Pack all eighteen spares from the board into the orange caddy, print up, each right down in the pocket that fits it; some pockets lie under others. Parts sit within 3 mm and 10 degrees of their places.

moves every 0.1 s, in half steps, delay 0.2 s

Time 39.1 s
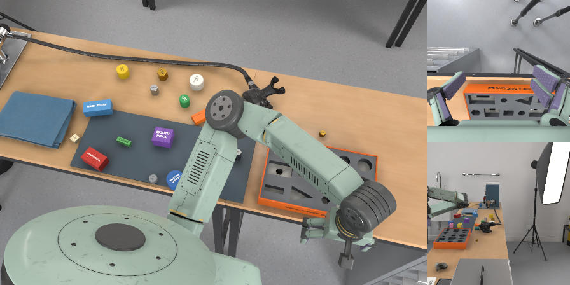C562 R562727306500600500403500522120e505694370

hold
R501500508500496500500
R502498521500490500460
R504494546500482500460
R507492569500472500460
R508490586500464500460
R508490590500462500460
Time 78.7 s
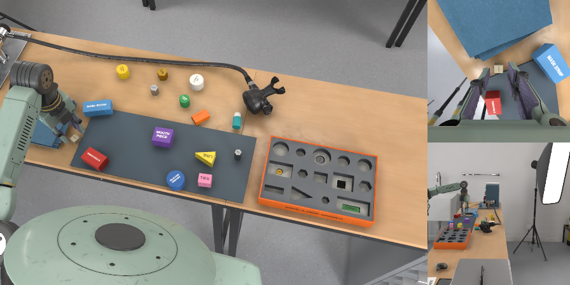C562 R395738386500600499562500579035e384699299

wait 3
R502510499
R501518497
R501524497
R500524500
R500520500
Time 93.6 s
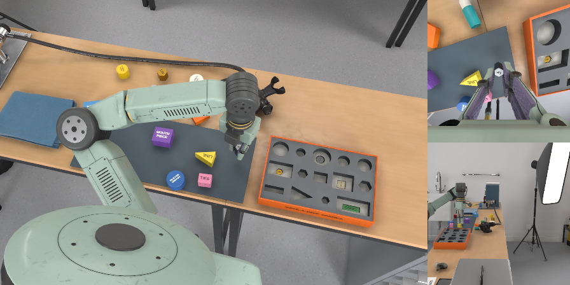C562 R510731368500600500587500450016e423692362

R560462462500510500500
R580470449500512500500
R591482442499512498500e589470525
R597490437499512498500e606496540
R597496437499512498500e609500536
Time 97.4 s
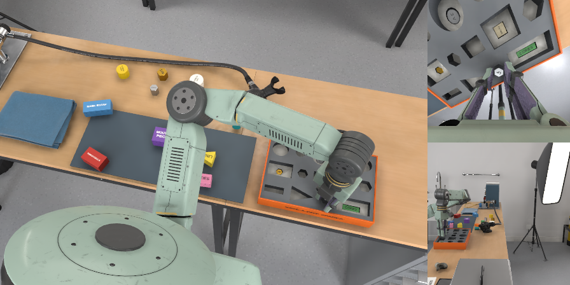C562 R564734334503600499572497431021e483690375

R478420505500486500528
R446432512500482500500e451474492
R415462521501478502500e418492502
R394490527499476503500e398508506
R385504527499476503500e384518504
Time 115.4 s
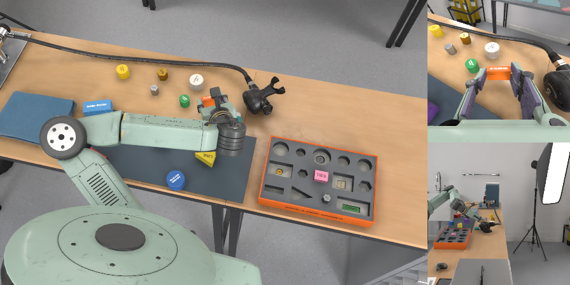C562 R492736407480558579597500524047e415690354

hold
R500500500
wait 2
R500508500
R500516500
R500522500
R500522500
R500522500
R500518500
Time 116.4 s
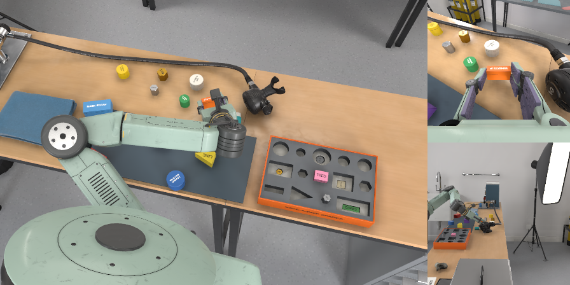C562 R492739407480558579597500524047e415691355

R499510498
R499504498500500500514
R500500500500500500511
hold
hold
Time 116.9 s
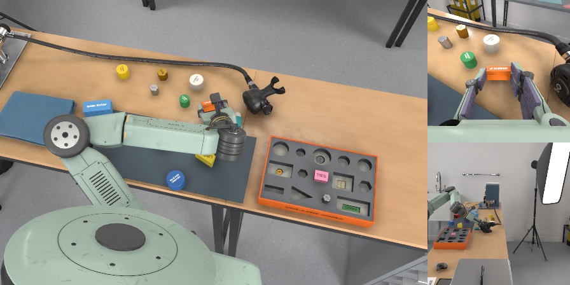C562 R492742407480558579597500524048e415692356

hold
R502492495
R503482488
R505474481
R504470479
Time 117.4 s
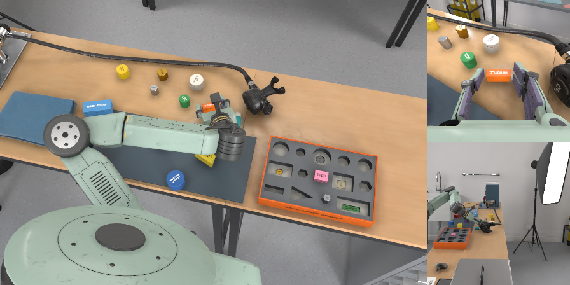C562 R493742407480558579597500524058e415692356

R504474483
R503482488
R502490495
hold
hold
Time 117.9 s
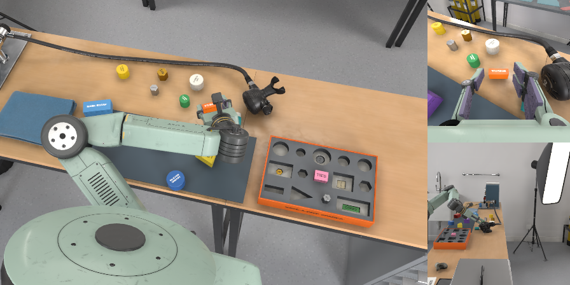C562 R494735403481558579597500524058e416689355

hold
R500486500
R500466500
R500442500
R500426500
R500430500
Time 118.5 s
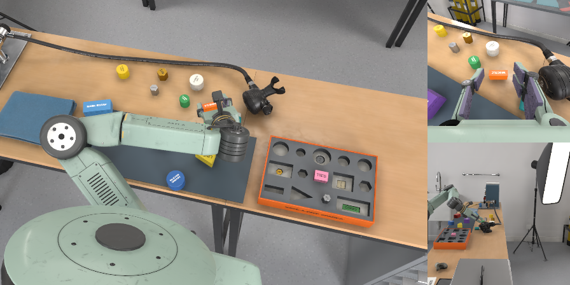C562 R494732402481558579597500524058e416688354

R499446503500500500473
R500464504495510504500
R499478503489520509500
R501486502483526511500
R501486502481530510500
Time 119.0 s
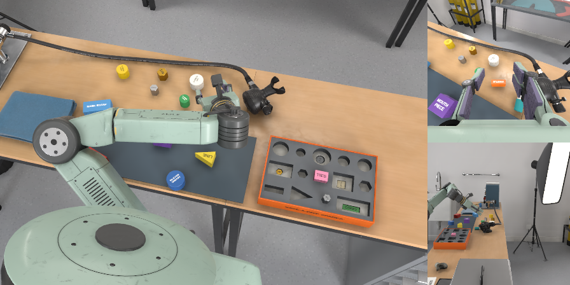C562 R494717403482559579598501521054e415684350

R501486502481532510500
R499488503481532512500
R502488504479534513500
R502488504479532511500
R500488504481532510500
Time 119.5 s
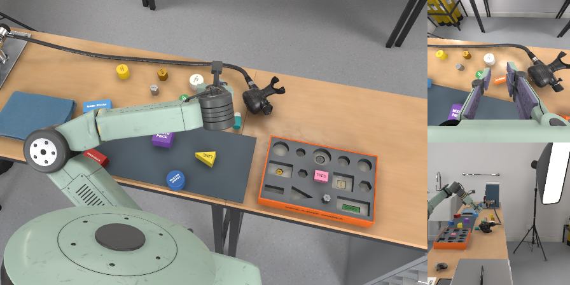C562 R494713403495570571599513494031e409689348

R498488505481532512500
R499490507481532512500
R499490509479532513500
R498492510479532513500
R497496512479532513500
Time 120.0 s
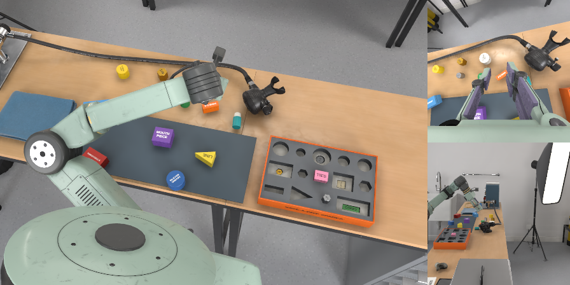C562 R494710404506582557591519463031e408692349

R497500512479532513500
R497504512479534513500
R498506510481532510500
R498510510481532510500
R499512507479532513500e519486509
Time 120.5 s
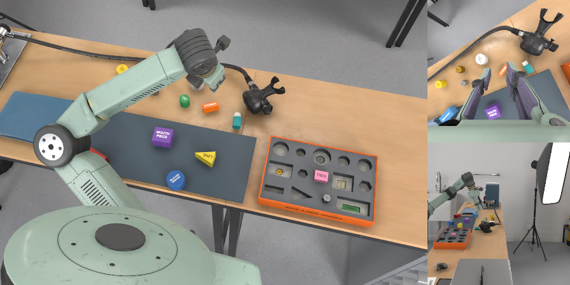C562 R493709407510592538574519435031e412693353

R498514505479532513500e520478507
R497512503481532512500
R497514503481532512500
R499518503479532513500e528496519
R500516500479532513500e528480510
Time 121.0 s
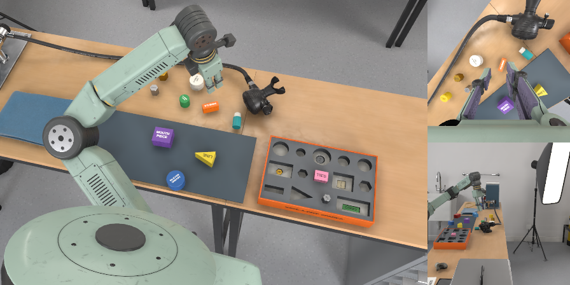C562 R492712409508598518550512414031e417692357

R498514501483528511500e523482508
R498520501486522508500e518496512
R499540503492514506500
R499562503
R499574503
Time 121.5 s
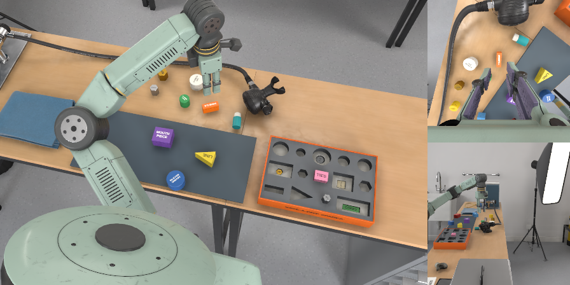C562 R492716409501600501526501403031e423690361

R500572500
R500544500
R500516500
hold
hold
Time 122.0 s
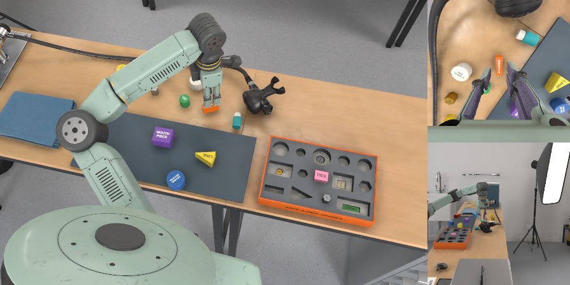C562 R492732410500600499523500403031e420697362

R500510500
R500518500e492496492
R500516500e493486490
Re497478488
hold
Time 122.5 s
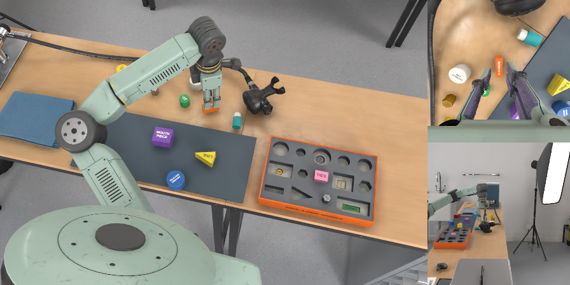C562 R492734410500600500524500403031e419697362

hold
hold
R499508498
R501518497
R501524497500498500500
R502526499
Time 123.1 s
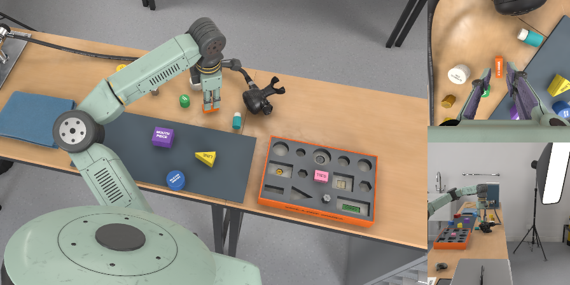C562 R492735409500600500524500403031e419695360

R500520500
R500512500
R500506500
hold
hold
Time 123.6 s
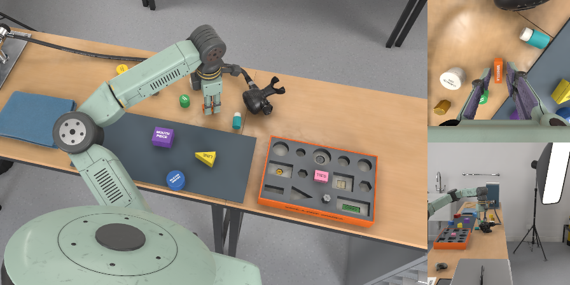C562 R492740409500600500524500403031e418697361

R500500500502500499478
hold
hold
hold
hold
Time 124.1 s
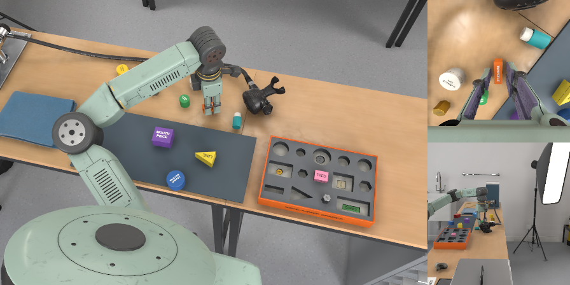C562 R492741409500600500524500403027e418697360

hold
hold
hold
R500498500
R500492500
R500482500
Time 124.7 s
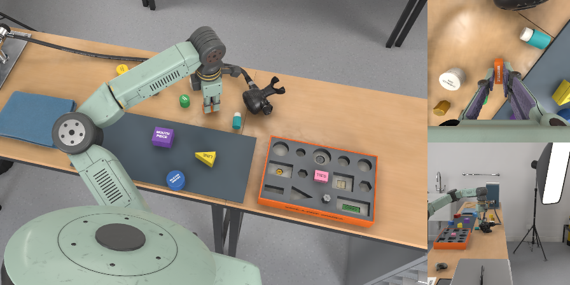C562 R492741409500600500524500403015e418697360

R500472500
R500466500
R500470500
R500480500
hold
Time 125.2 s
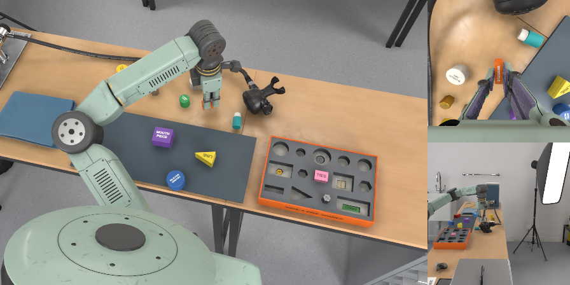C562 R492735409500600500524500403015e419695360

hold
R500500500
hold
R501498497
R507494491500502500500
R514486477500506500500
R530480453500512500500
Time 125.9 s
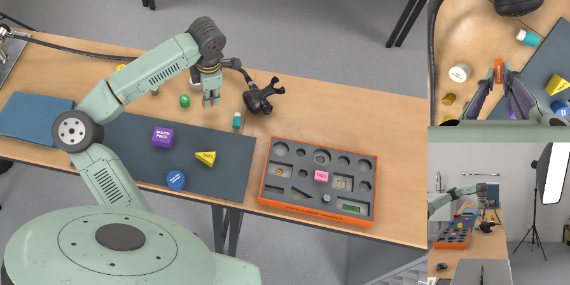C562 R492733409500600500524500403015e419694360

R544480429498516501500
R553482410498518501500
R557484404497518499500
R557484404497520499500
R560484401497520499500
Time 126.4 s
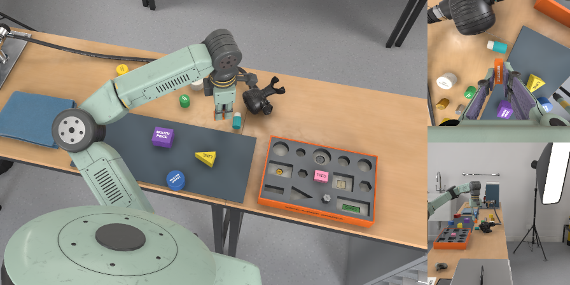C562 R502728393499600501513501401015e421690359

R561486403499520498500
R560486401499520498500
R559486403498520501500
R560486401498520501500e562498533
R559488403497520499500e569504536
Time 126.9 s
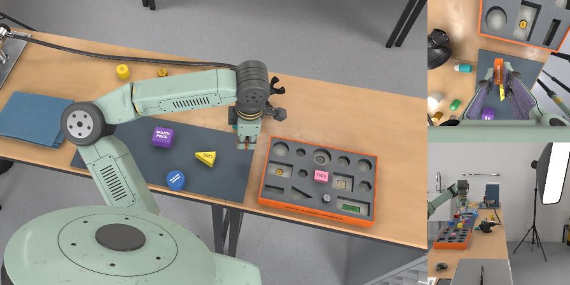C562 R517725368500600501495501400015e428685361

R557492409497520499500e570494527
R549500421497516499500e571502529
R540508435499514498500e563516530
R522518465e536516519
R509520485
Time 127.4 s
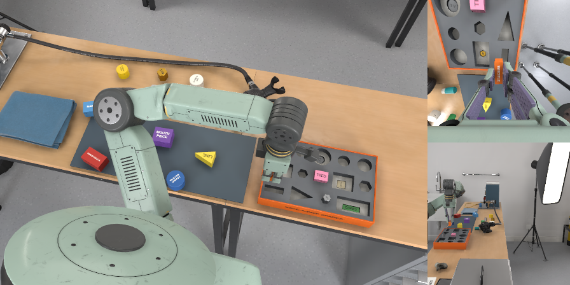C562 R531723345500600500479500402015e445683368

R500514500
R499506503500500500500
R501502502
hold
hold
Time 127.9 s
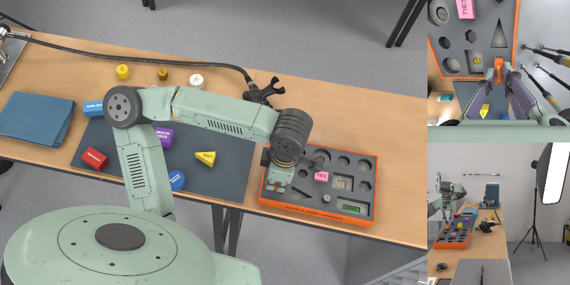C562 R533726342500600500476500403015e449685371

hold
R499512498
R499522498
R499524498
R500520500
R500520500
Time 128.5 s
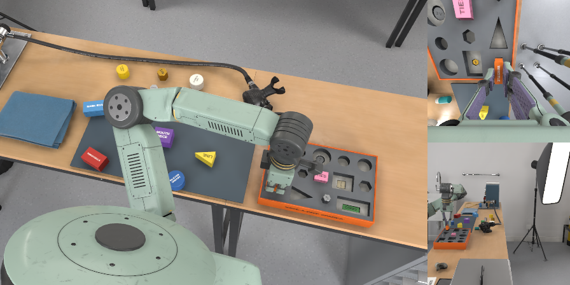C562 R533729342500600500476500403015e449686371

R500524500
R500522500
R500516500
R500508500
hold
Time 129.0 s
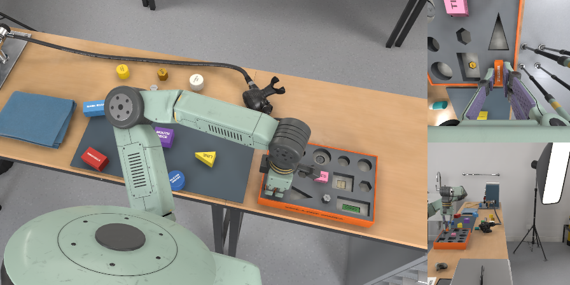C562 R533735342500600500476500403015e449688372

hold
hold
R500500500500500500515
R500500500500500500505
hold
hold
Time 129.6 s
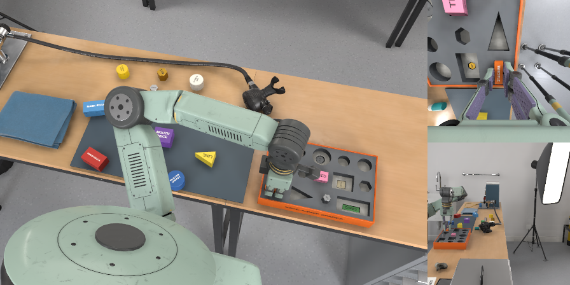C562 R533735342500600500476500403020e449689372

R500492500
R500476500
R482462503
R449456508
R417464514500498500540
R396484516500500500540
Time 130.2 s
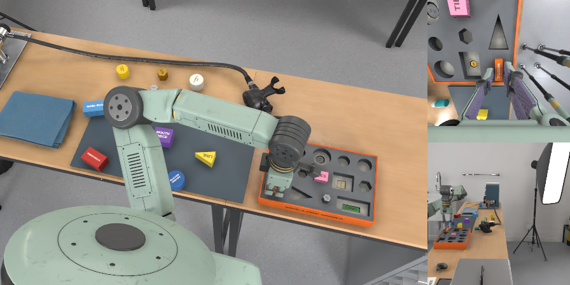C562 R532731342500600500476500403020e448687372

R382498518501500502540e381536455
R379504517499500503538e370528434
R381504516e370512408
R382504518e372502383
R382504518e384498365
